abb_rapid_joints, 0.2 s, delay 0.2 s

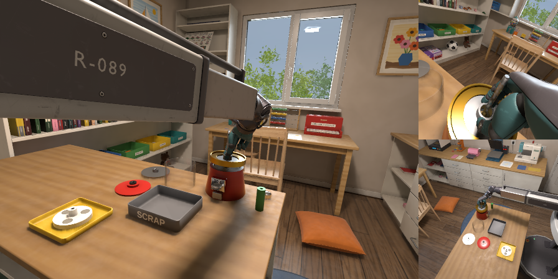R joints 15 83 212 34 -57 -29, 813 -86 146, -4 32 -95, 99 13 0, 25, tips 15 27 122, 24 66 123, 6 68 123, -8 29 64, -17 31 56. Torso joints 701. Base. Camera 82 -237 380, 93 28 -24, 30 -95 4
MoveAbsJ [15.1,82.6,212.2,34.1,-56.6,-28.8], vmax, fine, tool0;
g_MoveTo 24.5;
Set_thumb [15.0,27.1,121.7];
Set_index [24.0,65.7,122.9];
Set_middle [5.7,67.7,122.8];
Set_ring [-7.6,28.8,64.3];
Set_little [-16.6,31.2,56.2];
Set_torso [700.6];
Set_base [0.0,0.0,0.0];

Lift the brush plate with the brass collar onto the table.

MoveAbsJ [14.9,87.4,205.7,31.8,-60.4,-25.6], vmax, fine, tool0;
g_MoveTo 10.1;
Set_thumb [17.2,46.7,114.8];
Set_index [22.5,55.9,120.7];
Set_middle [5.4,57.9,119.0];
Set_ring [-7.8,29.0,63.1];
Set_little [-15.9,31.2,56.7];
Set_base [0.1,-0.1,0.0];
